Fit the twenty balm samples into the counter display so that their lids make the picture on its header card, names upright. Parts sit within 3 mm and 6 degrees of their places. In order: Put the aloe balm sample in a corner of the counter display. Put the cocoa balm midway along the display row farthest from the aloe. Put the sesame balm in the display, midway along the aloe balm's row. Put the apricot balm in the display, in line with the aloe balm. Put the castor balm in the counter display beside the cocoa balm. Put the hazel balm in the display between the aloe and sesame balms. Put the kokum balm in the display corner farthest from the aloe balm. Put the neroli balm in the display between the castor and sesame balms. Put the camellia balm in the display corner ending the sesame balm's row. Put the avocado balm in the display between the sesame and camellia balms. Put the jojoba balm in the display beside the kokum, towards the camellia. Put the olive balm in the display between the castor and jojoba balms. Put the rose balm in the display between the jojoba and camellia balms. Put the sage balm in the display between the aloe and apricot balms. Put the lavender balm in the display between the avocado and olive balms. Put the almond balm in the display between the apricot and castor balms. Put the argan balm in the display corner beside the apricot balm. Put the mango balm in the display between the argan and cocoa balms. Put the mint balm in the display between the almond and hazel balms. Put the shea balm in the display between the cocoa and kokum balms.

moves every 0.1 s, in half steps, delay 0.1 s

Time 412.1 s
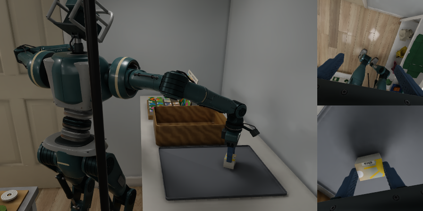C521 R578649487500600500458500409054e514564460 L382615641500600500600500509110e310568618

R490412529500462500500e485478495
R485422553500442500500e490482497
R478440572500428500500
R473450582499422502500
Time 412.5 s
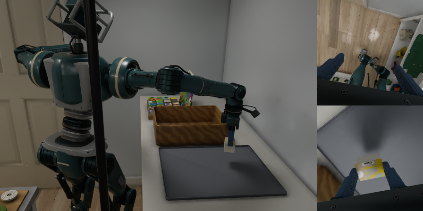C521 R576632492500600500482500402054e510560458 L382615641500600500600500509110e310568618

R472454584499420502500
R470456583502420501500e517506511
R470458583502420501500
R468468587500420500500
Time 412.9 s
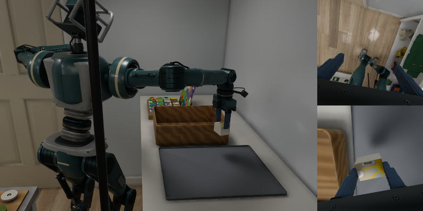C521 R570622510500600500539500408054e513559460 L382616641500600500600500509110e310568618

R466480590499420502500
R464492591499420502500e544516533
R464498591500420500500e545520536
R465500594502420501500e549524545
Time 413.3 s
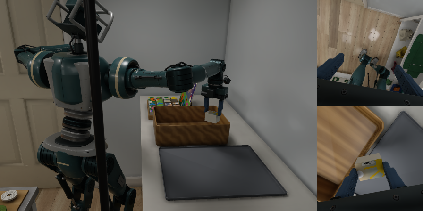C521 R562617528500600500584500446054e521560466 L382615641500600500600500509110e310568618

R463502593500420500500
R463502593500420500500
R464500591500422500500
R464500591499422502500
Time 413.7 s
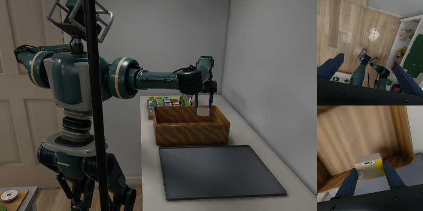C521 R555617548501600500600499502054e531565477 L382615641500600500600500509110e310568618

R465500594499420502500
R465500594502420501500
R466500592502420501500
R467500593500420500500
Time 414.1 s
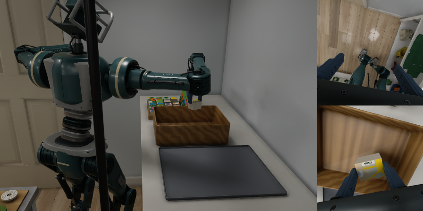C521 R547617568500600500582500557054e541572493 L382615641500600500600500509110e310568618

R468500596500420500500
R469500594500420500500e517528602
R469500594500422500500e508522600
R472500598501426498500
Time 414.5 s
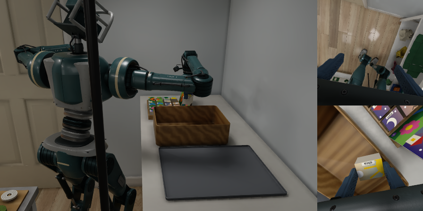C521 R540617587500600500537501593054e547579515 L382615641500600500600500509110e310568618

R471506599500436500500
R474514603502460501500
R476526607
R478536607
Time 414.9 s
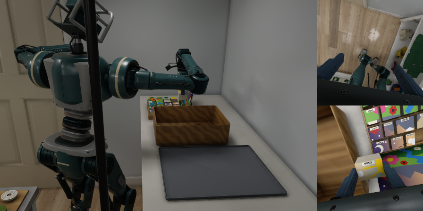C521 R534618609500600500493500600054e545583537 L382615641500600500600500509110e310568618

R481542607
R485542607
R490542606
R492542606
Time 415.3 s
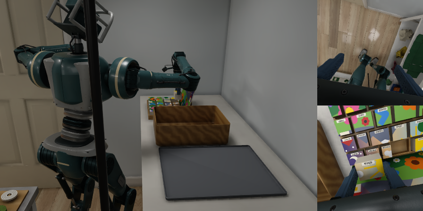C521 R530626631499600500492500600054e538587558 L382615641500600500600500509110e310568618

R496538598
R499530578
R501522556
R504512529
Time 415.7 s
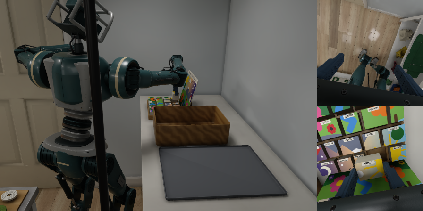C521 R528634651499600500492500600054e524586576 L382616641500600500600500509110e310568618

R504504511
hold
hold
R497512501
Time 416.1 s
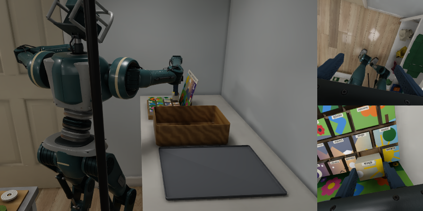C521 R528635655500600500493500600054e520586580 L382615641500600500600500509110e310568618

R496524500
R496532500
R498532499
R500530500
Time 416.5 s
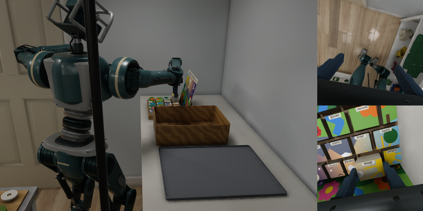C521 R528639655500600500493499600054e520588580 L382615641500600500600500509110e310568618

R500524500
R500518500
R500512500
R500510500
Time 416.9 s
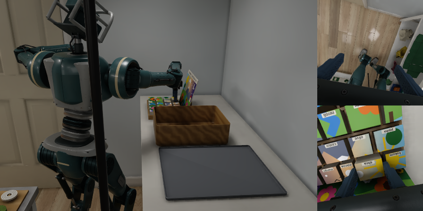C521 R528645655500600500493500600055e520590580 L382615641500600500600500509110e310568618

R500508500
hold
hold
R500500500
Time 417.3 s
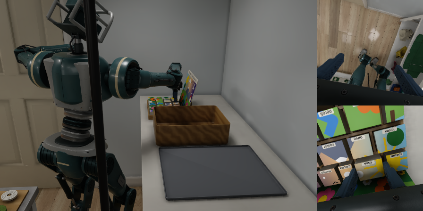C521 R528646655500600500493499600054e519591580 L382615641500600500600500509110e310568618

hold
R500500500498500499509
hold
hold
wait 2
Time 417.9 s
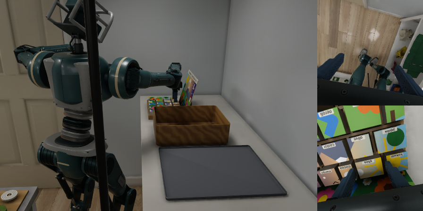C521 R528646655500600500493500600063e519591580 L382615641500600500600500509110e310568618

hold
R500478500
R496454500
R479430498
R460422496
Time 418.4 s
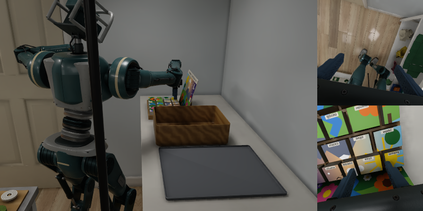C521 R527640655500600500493500600063e520589580 L382615641500600500600500509110e310568618

R444420497
R433424496
R428428496
R428428496
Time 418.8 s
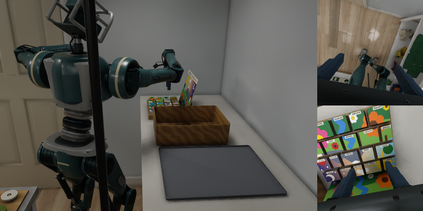C521 R513622654500600500493500600063e521582580 L382615641500600500600500509110e310568618

R432432498
R437438496e490464511
R451452496e493458505 Le498500499
R466466497e494464504
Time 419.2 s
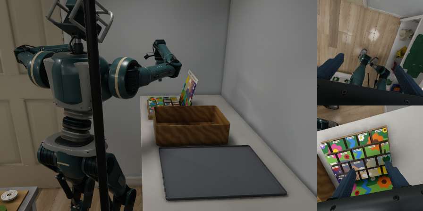C521 R501610653501600500493500600063e518576583 L382615641500600500600500509110e310568618

R482482500e495482502
Re498494499
hold
hold
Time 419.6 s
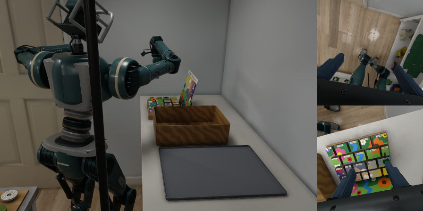C521 R497606653500600500493500600063e517572583 L382616641500600500600500509110e310569618

hold
hold
hold
hold
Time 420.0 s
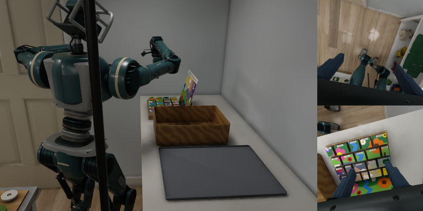C521 R498606653500600500493500600063e518571583 L382615641500600500600500509110e310569618

hold
hold
hold
hold
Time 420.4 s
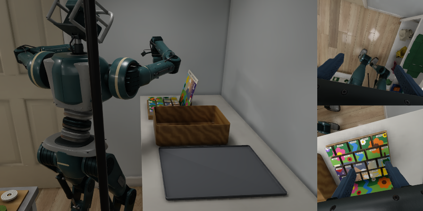C521 R498606653500600500493500600063e518572583 L382615641500600500600500509110e310569618

done
